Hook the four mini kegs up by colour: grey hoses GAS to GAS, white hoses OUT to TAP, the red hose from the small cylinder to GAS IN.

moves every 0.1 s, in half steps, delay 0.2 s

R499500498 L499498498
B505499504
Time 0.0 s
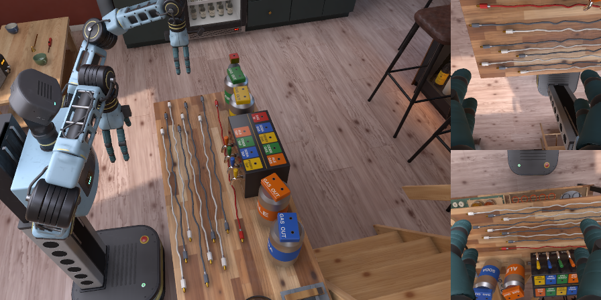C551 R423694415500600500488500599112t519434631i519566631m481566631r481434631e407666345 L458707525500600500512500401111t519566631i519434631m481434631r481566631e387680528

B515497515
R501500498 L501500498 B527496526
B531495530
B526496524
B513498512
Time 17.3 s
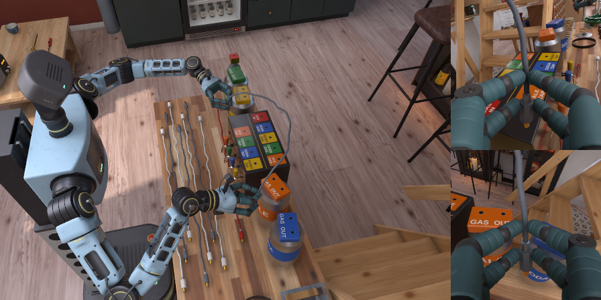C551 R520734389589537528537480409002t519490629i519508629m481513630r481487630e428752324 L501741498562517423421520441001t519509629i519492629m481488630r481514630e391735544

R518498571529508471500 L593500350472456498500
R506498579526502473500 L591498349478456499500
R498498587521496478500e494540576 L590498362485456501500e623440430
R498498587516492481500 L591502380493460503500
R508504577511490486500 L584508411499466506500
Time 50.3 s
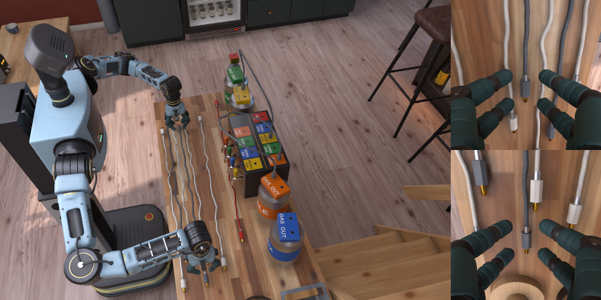C551 R477791359500600501598500521027t518478631i519522631m481522631r481479631e404732336 L443791521501600499402500480026t518521631i519478631m481479631r481521631e385744571

hold
R496514489t500504500i500496500m500496500r500504500 L498510500t500496500i500504500m500504500r500496500
R496530479t500505499i500493499m500493499r500507498 L497520497t500495499i500506499m500507498r500493498
R496548479t500517493i500476490m500476490r500525489 L497528497t500484494i500523491m500524490r500476490
R496556489t500505498i500494498m500494498r500507498 L497532497t500496499i500506499m500506499r500494499
R498552498t500512496i500483493m500483493r500517493 L496536499t500504501i500496502m500495502r500505502
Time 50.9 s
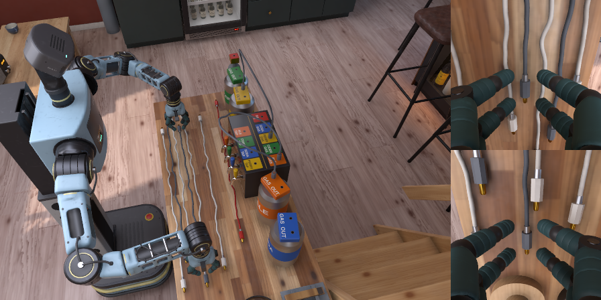C551 R477793358500600501598500521021t518481631i519519631m481519631r481482631e404732336 L443792521501600499402500480021t518518631i519481630m481482631r481518631e384744571

R498542502t500492504i500511505m500510505r500489505 L498536502t500508503
R494526507 L498534502m500493503
R487520512m500514506 L498532502
R487520514m500514506 L500528498
R491510512m500510503 L500524498
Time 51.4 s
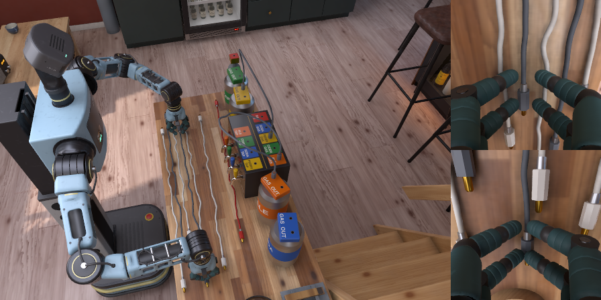C551 R477801357500600500598499521010t518486630i519512629m481508627r481488630e404736338 L443799521500600499402500480017t518517631i519484631m481484630r481516630e383746570

Rm500504501 L498516500500500500500
Rr500499500 L498508502
R497502505502500500500m500502501
Ri500501500
Rm500501501r500499500 Lr500501501
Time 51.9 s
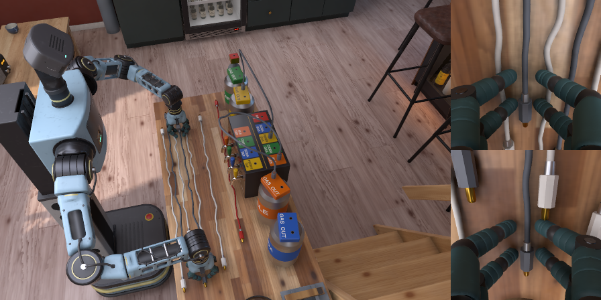C551 R476803359500600501598500520018t518483631i519517631m481519631r481483631e403737338 L443803521501600499402501480018t518518631i519483631m481483631r481517631e383747569

Lm500499500
Rt500501500i500499500m500500501 Li500501500m500500501
Rt500505500i500495500m500495500r500504500 Lt500496500i500504500m500504500r500496500
L498506502
Rt500505500i500495500m500494500r500504500 Lt500496500i500504500m500505500r500496500
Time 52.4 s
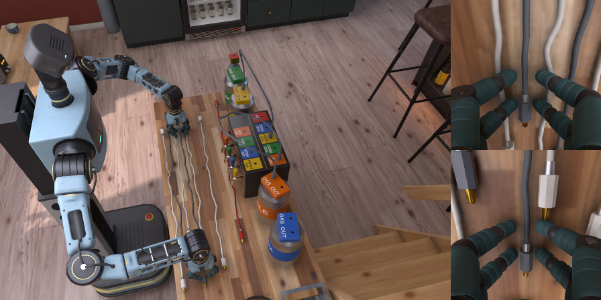C551 R476803359500600501598499520019t518483631i519518631m481518631r481482631e403737338 L443803521501600499402500480018t518518631i519483631m481483631r481517631e383747569

Rm500494500r500504500 Lt500496500i500503500m500505500r500496500
R496504501i500498499m500497499r500502499 Lr500501500
Rt500505497i500491496m500489495r500509496 Lt500493497i500512495m500514495r500487495
Rt500510495i500484492m500481492r500517492 Lt500481490i500530482m500532482r500469482
Rt500513493i500480490m500476489r500522489 Lt500473483i500539470m500543469r500457469
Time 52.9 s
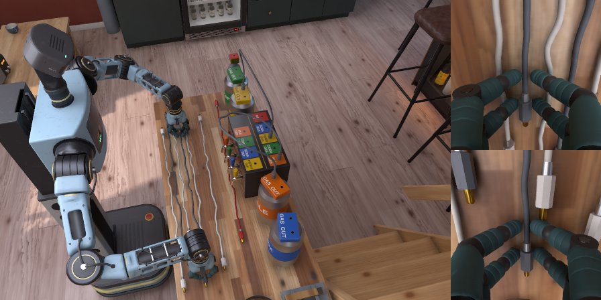C551 R476803359501600501598499521007t518489631i519512631m481516632r481486631e403737338 L443803521501600500402501480007t518512631i519488631m481484631r481515631e383747569

R496502501t501518491i500474485m500470484r500529484 Lt500479488i500532478m500535478r500465478
Rt501519490i500472483m500468482r500531482 Lt500482490i500529482m500532482r500468482
R496494501 L498498502
R496482501 L498486502
R498466502r500529483 L498470502
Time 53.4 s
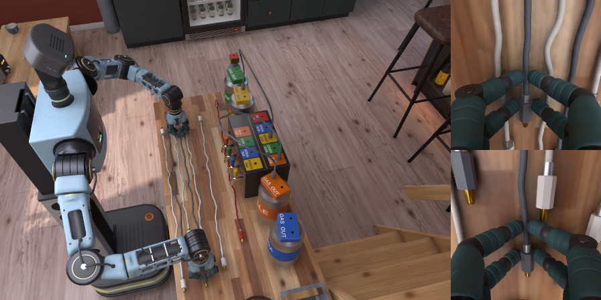C551 R476803359500600501598499521002t518491630i519509629m481515630r481488630e403737338 L443803521501600499402500480002t519509630i519491630m481487630r481513630e383747569

R498450502i500473484m500469483 L498452502i500528482m500531481
R496454501 L496454501i500527483m500530482r500469482
R496470501t500518490 Lt500483491i500527484m500530483r500470483
L498488502i500526484m500529483
Rr500528484
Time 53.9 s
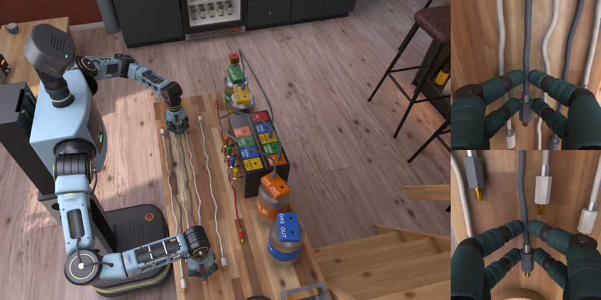C551 R476797359500600501598500520002t518491630i519509629m481515630r481488630e403734337 L443797521501600499402500480002t519509630i519491630m481487631r481513631e384746570

Li500526485m500529484r500471484
R498498500 Lt500484492m500528484
Ri500474485 Li500525485
Rm500470484
hold
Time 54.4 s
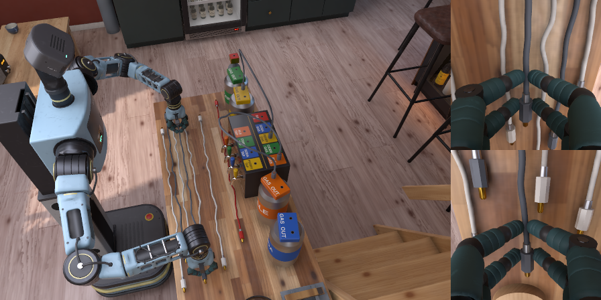C551 R476796359500600502598500520002t518491630i519509629m481514630r481488630e403733336 L443796521500600499402500480002t519509630i519491630m481487631r481513631e384745570

hold
R498490500t500518491 L498490502m500528485
R498478502 L498478502r500472485
R498454502503504495500 L500456500497498495500
R499430506508510490500i500475485r500527485 L501432496491498492500i500525486
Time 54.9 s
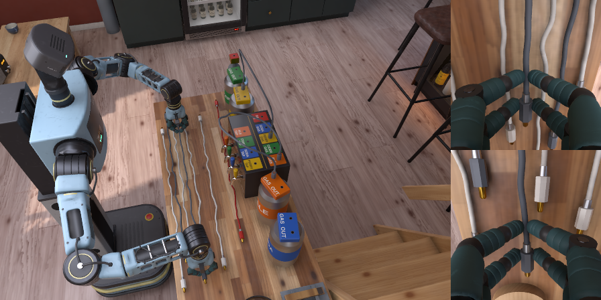C551 R476795359500600501598500520002t518491630i519509629m481515631r481488630e403733336 L443795521500600499402500480002t519509630i519491630m481487631r481513631e384745570

R504406509519520479500t501517491m500471484 L510412492483496482500
R514390511529530471500i500476486m500471485 L523398487477494475500i500524486
R526380512539538463500 L538394484471492465500m500527485
R536376512544544458500 L551392480465492462500t500485492
R545376512546546455500 L559396480462494459500e482474517
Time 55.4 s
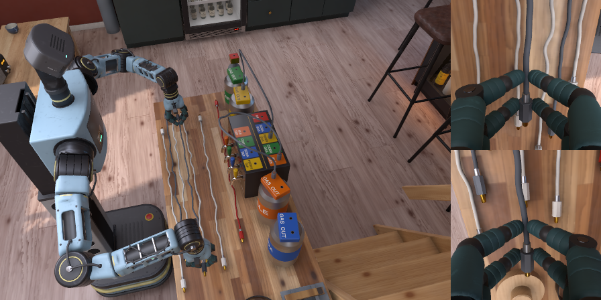C551 R478779361512599512599487508002t518491630i519509629m481515631r481488630e398734336 L446780519511599490403508477002t519509630i519491630m481487631r481513631e383741573

R551378511549546453500m500472485 L566398477460496459500
R555382510549546451500 L573402475458498458500t500484492
R558386508551546452500r500526486 L578406472456498458500
R560396509553546452500 L580414470453496459500
R560408509556546451500 L582424469451496461500
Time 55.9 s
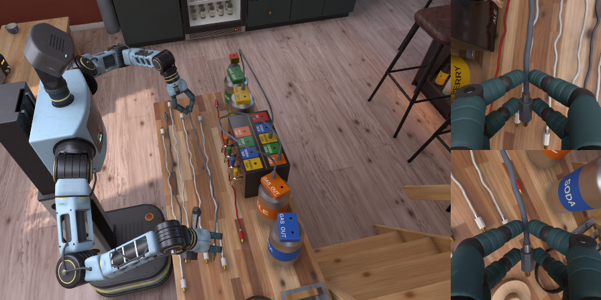C551 R488754363549581532587460469002t518491630i519509629m481515631r481488630e394744340 L459759514537586466409527469002t518509630i519491630m481487631r481513631e380737575

R559426511556546451500 L587438467447492462500
R559444511558546451500 L595454467444490466500
R560460515559546451500 L605466467440486467500t500485492
R563470520561548452500t500516492 L616474463437482468500
R566480526561548454500 L623482459435478470500
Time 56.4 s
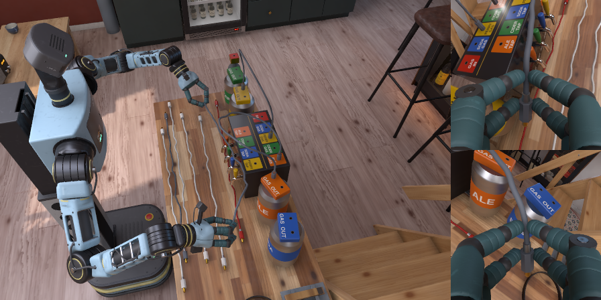C551 R502738365581547535556457429002t518491630i519509629m481515631r481488630e395756348 L478745506558557442419535453002t518509630i519491630m481487631r481513631e383742572

R567484533561550454500i500477487 L627488453434472472500t500484492
R569486539560548460500 L627494451436466476500
R575486549557544463500 L627500453437460480500
R591486562546536475500m500472486 L625506461443454488500
R609486574534526487500 L625510471453452498500
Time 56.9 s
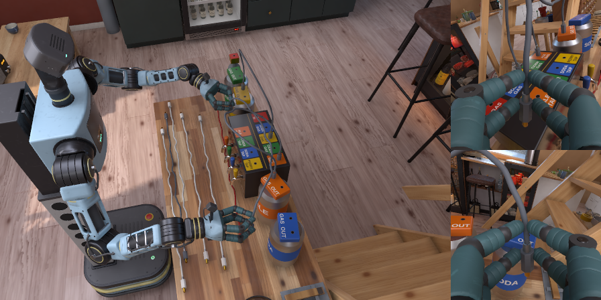C551 R516734369599508515516482403002t518491630i519509629m481515631r481488630e398771369 L504740498576516437435523427002t518509630i519491630m481487631r481513631e392756557

R613490573521516496500 L611514479467458503500t500485492
R604496559512506501500 L596520482478468506500
R586506539506502501500m500473486r500525487 L576526479489480506500
R569516521 L563530475495488505500
R551520511 L546528475t500484492
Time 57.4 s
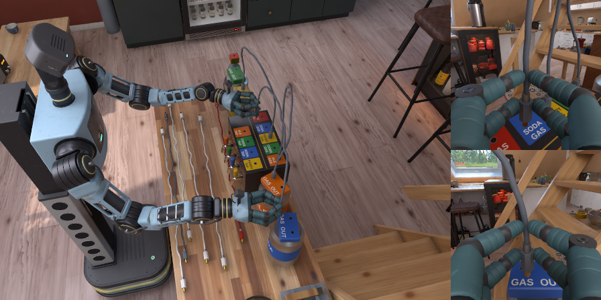C551 R537733380600500501501501400002t518491630i519509629m481515631r481488630e416772394 L528742494591500458458501409002t518509630i519491630m481487631r481513631e404761534

R536516506i500478488 L531522478
R520510504 L515514487
hold
hold
Lt500485492
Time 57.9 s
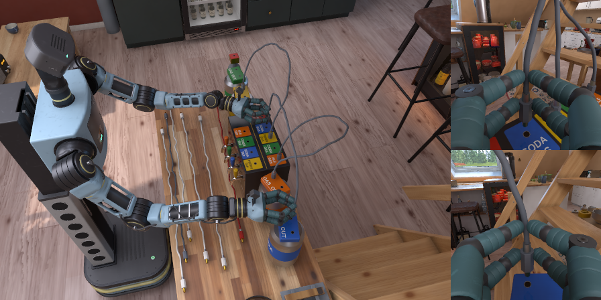C551 R546737381600500501501502400002t518491630i519509629m481515631r481488630e423769395 L537746490592502461461499408002t518509630i519491630m481487631r481513631e411757527

hold
Rt501515492
L498498500t500484492
hold
hold
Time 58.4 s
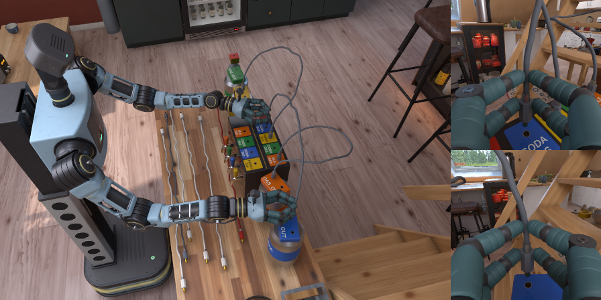C551 R547737382600500501501502400002t518490630i519508629m481515631r481488630e423769395 L537747490592502461462499408002t518510630i519491630m481487631r481513631e411757527

R498498502
hold
Rt501516492
hold
L496498501
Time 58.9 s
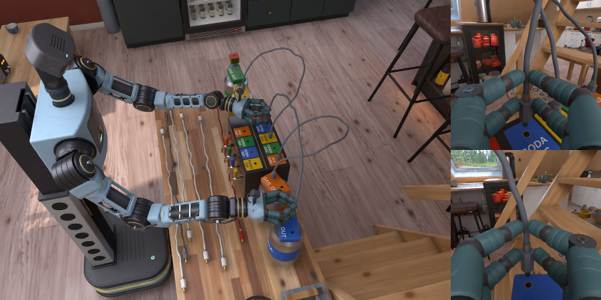C551 R547737382600500501501502400002t518490630i519508629m481515631r481488630e423769395 L537747489592502461462499408002t518509630i519491630m481487631r481513631e412757527

Lt500485492
hold
hold
hold
Lt500484492m500528485
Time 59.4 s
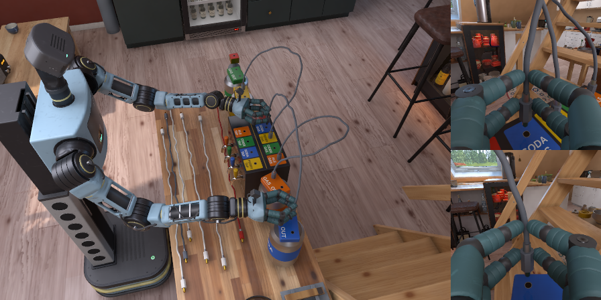C551 R547737382600500501501502400002t518490630i519508629m481515631r481488630e423769395 L537747490592502461461499408002t518510630i519491630m481487631r481513631e411757527

hold
hold
hold
Lm500527485
Rr500524487
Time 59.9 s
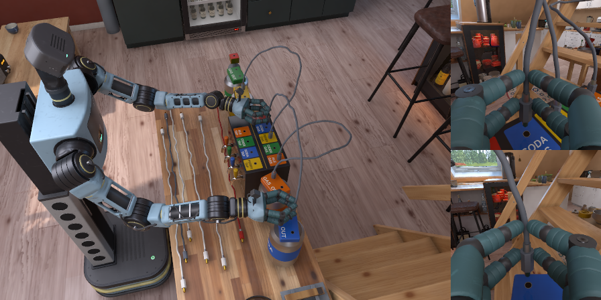C551 R547737382600500501501502400002t518490630i519508629m481515631r481488630e423769395 L537747490592502461462499408002t518509630i519491630m481487631r481513631e411757527

R496500501 L496500499t500485492
R494506501 L494506499500500498500
R494512501 L492514498
R494516501 L492518500t500484492
R498520502 L494522499m500528485
R500528500500500502500 L498528500
